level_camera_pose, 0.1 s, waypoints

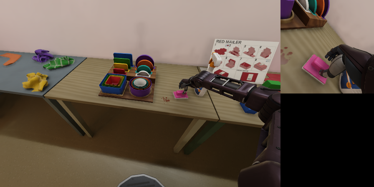R 278 467 498, 0 100 5, -6 -5 100, 41, tips 13 13 104, 18 66 106, 3 66 105, -10 66 102, -23 68 91. Base. Head -6 45. Camera 518, 0 71 71, 100 0 0
R570617374500600505494495600041t500500500i500500500m500500500r500500500l500500500 B500500500 E500500

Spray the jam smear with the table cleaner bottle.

R570608374499600505495495600041t500499500i501501499r500499500l500499501 E496498
